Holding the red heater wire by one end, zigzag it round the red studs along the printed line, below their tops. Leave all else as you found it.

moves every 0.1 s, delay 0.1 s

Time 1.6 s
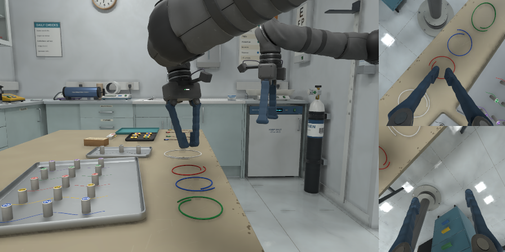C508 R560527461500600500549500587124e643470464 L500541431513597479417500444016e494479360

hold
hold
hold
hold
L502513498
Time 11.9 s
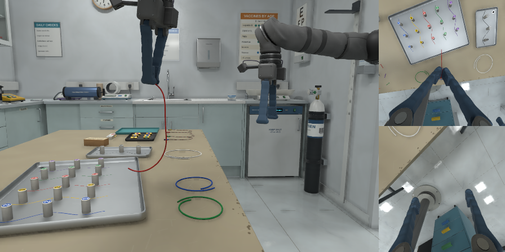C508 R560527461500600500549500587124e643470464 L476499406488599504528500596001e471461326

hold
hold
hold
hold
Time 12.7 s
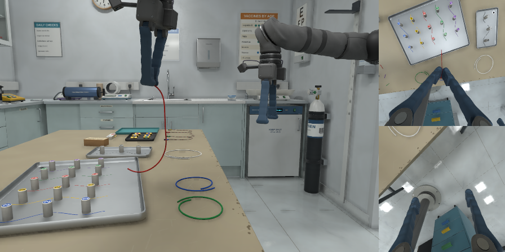C508 R560527461500600500548500587124e643470464 L474501406487599504529500596001e471463325

L470543486503500510500
L466550484504500512500
L465552483504500513500
L464553482504500513500
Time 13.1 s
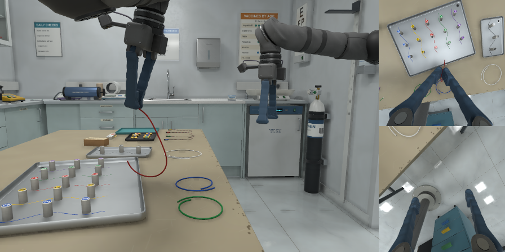C508 R560527461500600500548500587124e643470464 L465514402477597507528500596001e471472319

L464553482504500513500e510542468
L465553483503499513500
L466552484503497512500
L466547485503495511500
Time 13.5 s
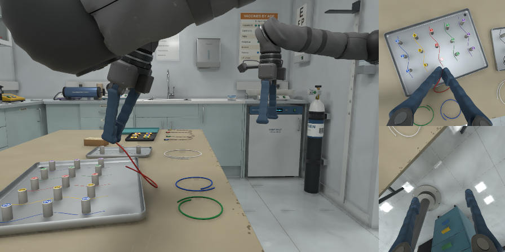C508 R560527461500600500548500587124e643470464 L454532396464593510528500596001e474486309

L465541487503494510500
L464531492502494509500
L464522499501495507500
L467512510501496504500
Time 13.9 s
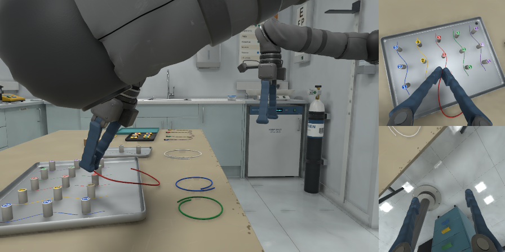C508 R560527461500600500548500587124e643470464 L442545393454588510521500598001e476492303

L470506519501498502500
L472501525
L473500526
L474499523500496501500
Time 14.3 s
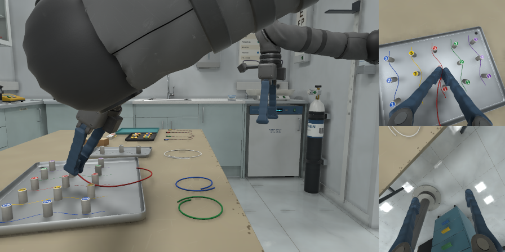C508 R560527461500600500549500587124e643470464 L432547399452587509519500598001e477494309

L476499518501490500500
L478499510501484500500
L480499501501481501500
L482500492500481501500
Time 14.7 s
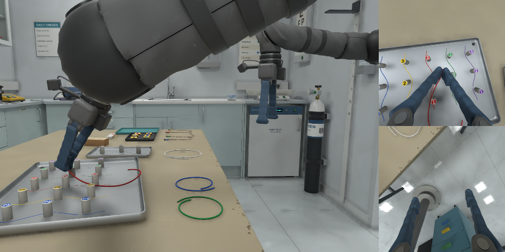C508 R560527461500600500549500587124e643470464 L424547404451587504507500600001e478493320

L482499485500484501500
L486500476500489500500
L489500469
L491500464
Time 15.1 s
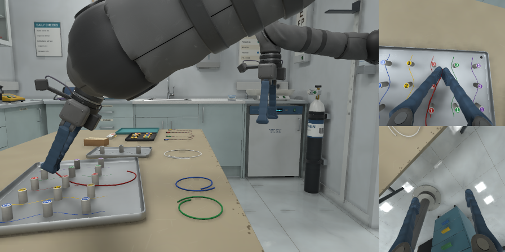C508 R560527461500600500548500587124e643470464 L418547399451587495490500600001e479492324

L491500463500500500500
L487500469500505500500
L484500476500510500500
L480499486500516500500
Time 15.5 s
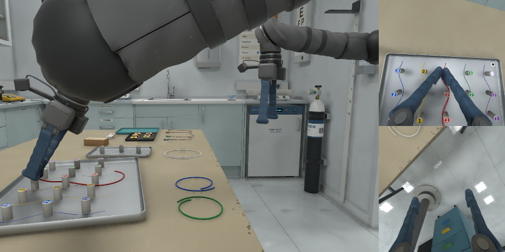C508 R560527461500600500548500587124e643470464 L415547388451587496492500600001e477492313

L479500495500520500500
L480500504500522500500
L483502511500522500500
L486504518500518500500
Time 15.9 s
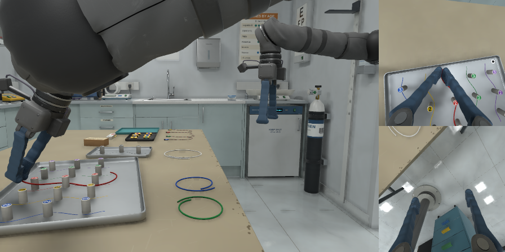C508 R560527461500600500548500587124e643470464 L408547386451587507514500599001e475490306

L489506521500514500500
L493507520
L497506516
L499504510
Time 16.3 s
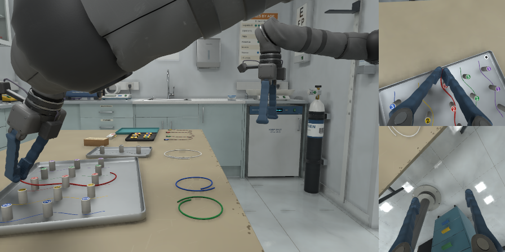C508 R560527461500600500549500587124e643470464 L405549392453587513528500596001e475489309

hold
hold
hold
L500500500500500501517
hold
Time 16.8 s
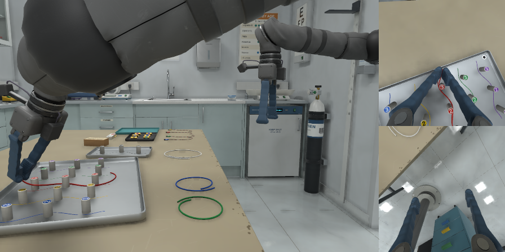C508 R560527461500600500548500587124e643470464 L405550394453587514529500596001e476490312

L500500500
hold
hold
hold
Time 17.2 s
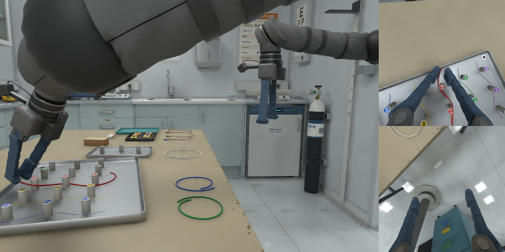C508 R560527461500600500548500587124e643470464 L405550394452587514529500596018e476490312

L501498500500500500504
L502488501
L504475501500500499509
L509462502
